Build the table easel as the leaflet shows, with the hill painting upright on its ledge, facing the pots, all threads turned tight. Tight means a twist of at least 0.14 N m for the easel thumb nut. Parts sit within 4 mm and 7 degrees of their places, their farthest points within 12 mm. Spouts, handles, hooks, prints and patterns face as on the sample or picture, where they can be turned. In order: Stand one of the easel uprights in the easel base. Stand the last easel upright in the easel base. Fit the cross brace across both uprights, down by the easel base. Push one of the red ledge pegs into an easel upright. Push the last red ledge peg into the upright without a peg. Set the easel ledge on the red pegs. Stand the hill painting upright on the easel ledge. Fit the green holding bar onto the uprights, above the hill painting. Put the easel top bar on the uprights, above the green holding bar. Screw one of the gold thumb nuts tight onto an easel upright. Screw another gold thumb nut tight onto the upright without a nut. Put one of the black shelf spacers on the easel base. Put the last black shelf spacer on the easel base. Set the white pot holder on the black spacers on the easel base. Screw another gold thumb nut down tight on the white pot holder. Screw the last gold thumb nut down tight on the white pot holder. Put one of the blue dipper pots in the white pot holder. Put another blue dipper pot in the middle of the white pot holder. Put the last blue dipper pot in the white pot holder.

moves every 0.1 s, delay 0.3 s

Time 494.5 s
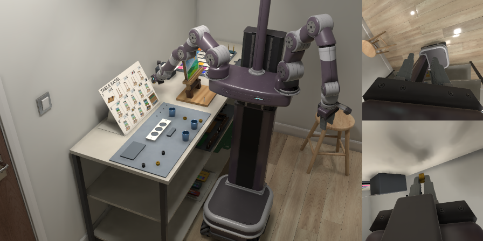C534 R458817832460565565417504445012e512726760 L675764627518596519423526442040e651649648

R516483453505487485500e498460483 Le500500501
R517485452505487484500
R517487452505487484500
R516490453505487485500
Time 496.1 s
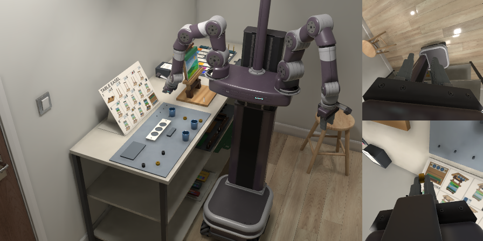C534 R481801769469573561484560421012e511691728 L675764626518596519423526442040e651649648

R516507455505488485500e482504457 Le500500501
R513506465504490489500
R509505476502493492500
R505502488
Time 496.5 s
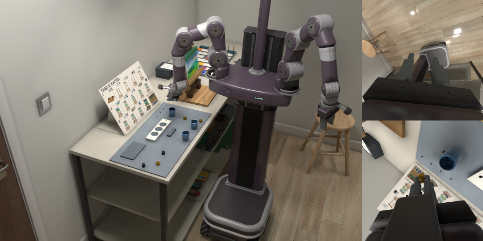C534 R489803749474574562514567427012e505691710 L675764626518596519423526442040e651649648

hold
R501500500500500500500
hold
hold
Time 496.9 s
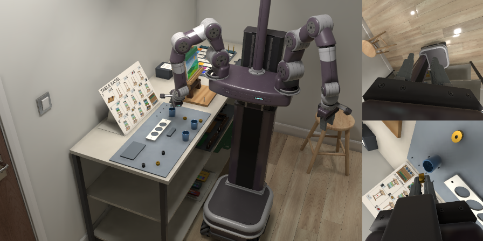C534 R492804740476574562526567431012e504692703 L675764626518596519423526442040e651649648

hold
hold
R500500501
R500501501
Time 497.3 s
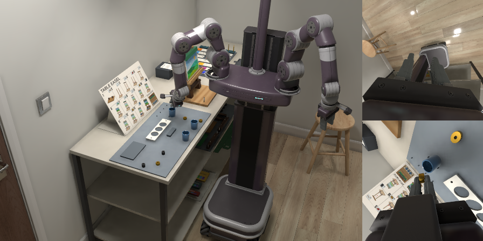C534 R492804740476574563526567431012e504692703 L675764626518596519423526442040e651649648

hold
hold
hold
R500498500 L500498501
R500493501 L500493501
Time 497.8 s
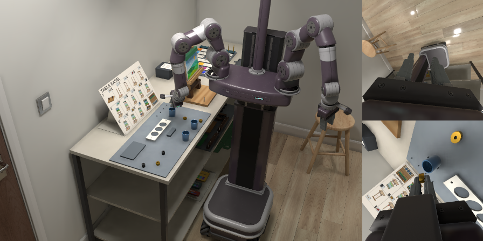C534 R492805740476574563526567431012e504692703 L675764626518596519423526442040e651649648

R500486501e499487501 L500487500e500487499
R500480501e498480500 L501481500e502479496
R500475500e499476500 L501475500e501475498
R500472500e502472500 L500471501e499474503
R500472500e501473500 L500472501e499475503
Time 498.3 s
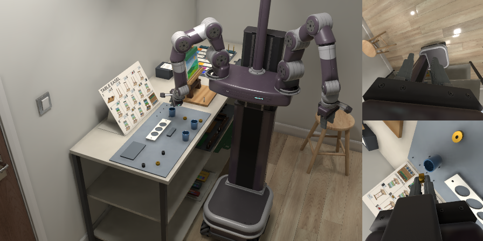C534 R492800741476574563526567431012e504687703 L675760626518596519423526442040e651644649

R501477501e500477500 L500477501e500478499
R501478500e500478500 L500478500e501478499
R500478500e500478500 L500478500e501478499
R500477500e499477500 L501478500e500478499
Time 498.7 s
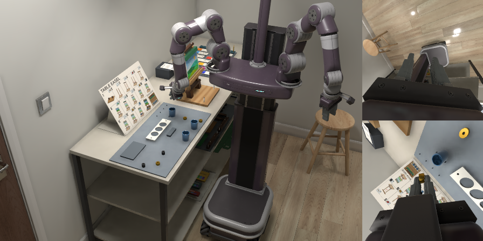C534 R492789740476574562526567431012e504675703 L675748626518596519423526442040e651633650

R500478500e499478500 L501478501e500478499
R500477500e500477500 L500477501e500477500
R501477501e500477500 L500477501e500478500
R501478501e500479500 L500479500e500479499
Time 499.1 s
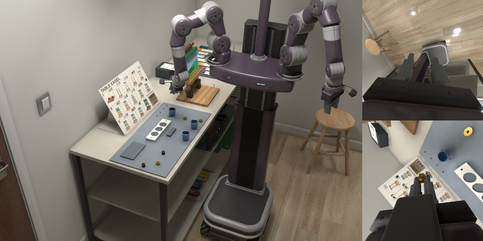C534 R492779740476574563526567431012e504666703 L675739626518596519423526442040e651623649

R500482500e499483500 L501483500e502481496
R500489500e498489500 L501489500e502486495
L500495500
hold
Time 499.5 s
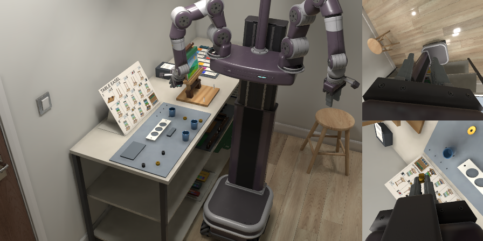C534 R492770741476574563526567431012e504657703 L675730626518596519423526442040e651614649

hold
hold
hold
B496501499
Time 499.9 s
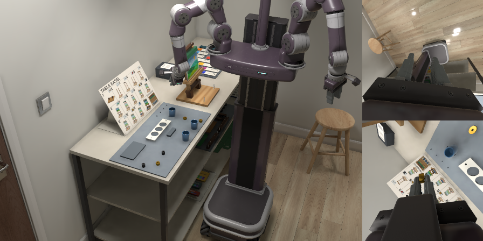C534 R492768740476574563526567431012e504656703 L675728626518596519423526442040e651612648

B486505497
B472509494
B460513492
B450516490
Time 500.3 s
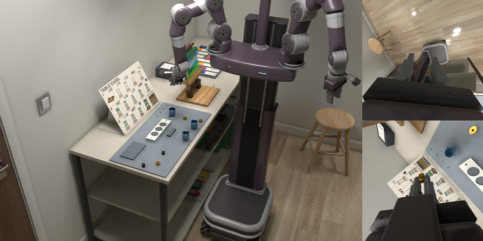C534 R493769742476574563526567431012e505656705 L676728627519596520423527442040e653612650

B445518488
B443519488
B445518488
L498500496 B451516490
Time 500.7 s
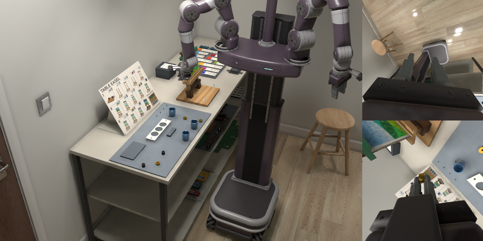C534 R509768762478574563524567430012e519656725 L689728642519596518421526444040e665612665

B461513492
B473509494
B486504497
hold
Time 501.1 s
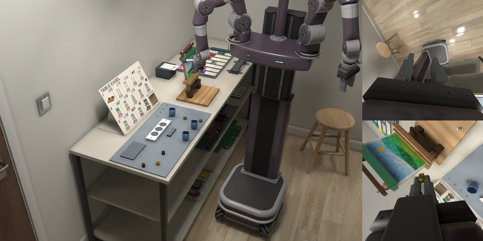C534 R526768781479574564522567429012e535656743 L702728656519597518419526447040e678612679

hold
hold
hold
hold
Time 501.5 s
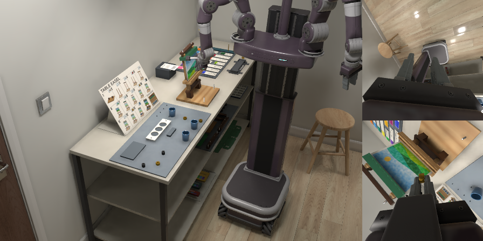C534 R528768784480574564522567429012e537656746 L703728657520596518419526447040e681612681

R501508498
R496520491500499500500
R492531483
R489538478499498500500
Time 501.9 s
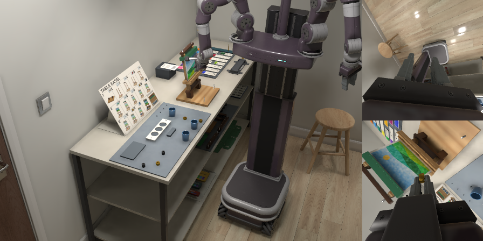C534 R528770783480574564521567429012e537657745 L704728658520596518419526447040e681612681

R489542477
R490543477499498500500
R490543478499498500500
R490543478498498500500
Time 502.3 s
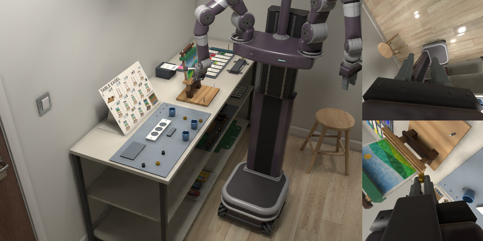C534 R524785776479574564523568430012e533673737 L703728657520596518419526447040e681612681

R490543477498498500500
R490542477499498500500
R491540478499498500500
R492537480498498500500
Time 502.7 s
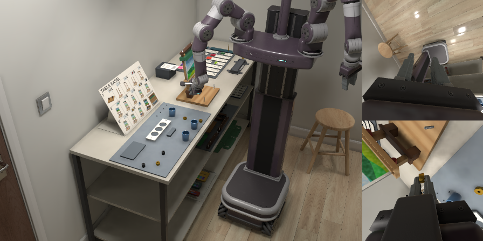C534 R520804766478574564525567430012e533692729 L703728657520596518419526447040e681612681

R493529485
R495520490499498501500
R498509495
R500502499
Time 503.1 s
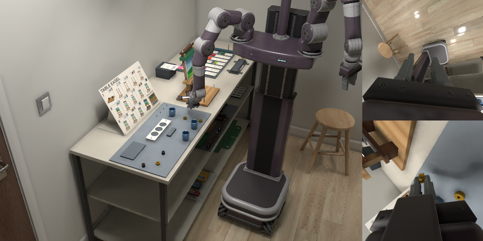C534 R516820758477574563526567431012e534708724 L703728657520596518419526447040e681612681

hold
hold
R500500501
R500503500
R500504500
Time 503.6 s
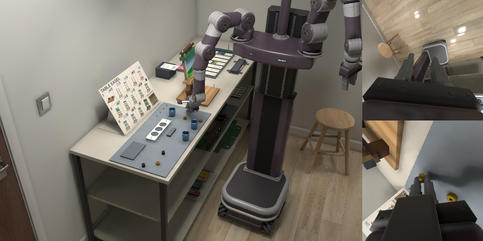C534 R515823757475574562526567431011e535711724 L703728657520596518419526447040e681612681

R500505501
R499505501
R499505500500501499500
R500504501
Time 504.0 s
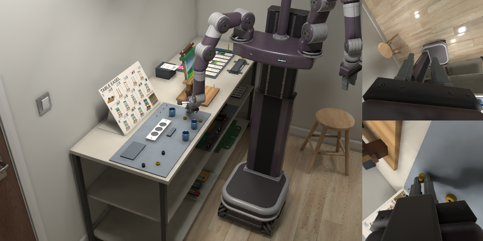C534 R515824756476574562527567431011e536713724 L703728657520596518419526447040e681612681

R500505501
R500499501
hold
R500500501
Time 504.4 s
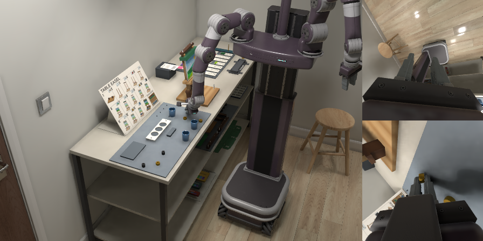C534 R515826756477574563526567431012e536715724 L703728657520596518419526447040e681612681

hold
hold
hold
R501497501
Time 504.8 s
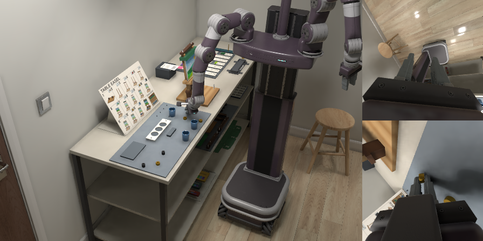C534 R515826756477574563527567431011e535714724 L703728657520596518419526447040e681612681

R501496502500500500510
R500497501500500500508
R500498501
hold
R501499500
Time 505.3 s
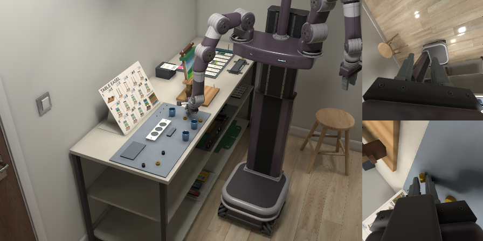C534 R515825757477574563527567431020e535714724 L703728657520596518419526447040e681612681

R502500496
R503500493
R504499492
R504499491
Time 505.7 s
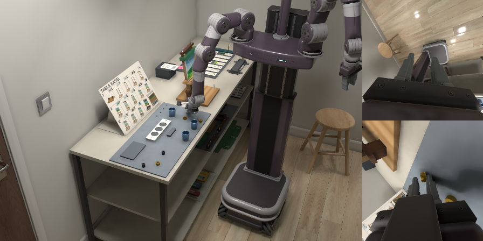C534 R515825756477574563527567431020e535713724 L703728657520596518419526447040e681612681

R504498491
R504497491
R504495490
R504494491
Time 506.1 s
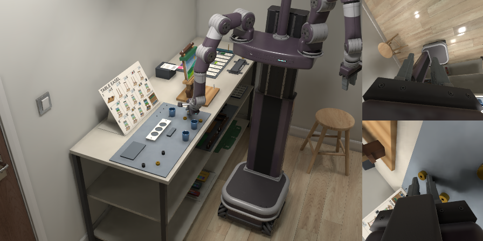C534 R517825752477574563527567431019e537713720 L703728657520596518419526447040e681612681

R503496495
hold
hold
hold
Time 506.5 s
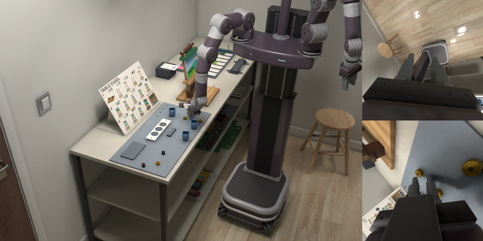C534 R518823748477574563527567431019e538711717 L703728657520596518419526447040e681612681

hold
R500493499496509502540
R499487498492519505500
R499484497490524506500
R498484497489526507500
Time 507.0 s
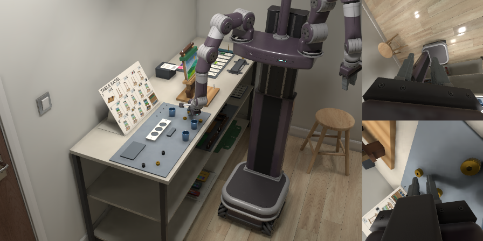C534 R518822748479575562522566428019e537710717 L703728657520596518419526447040e681612681

R498485497489527507500
R499487497489527506500
R498490496489526506500
R497492496489526506500
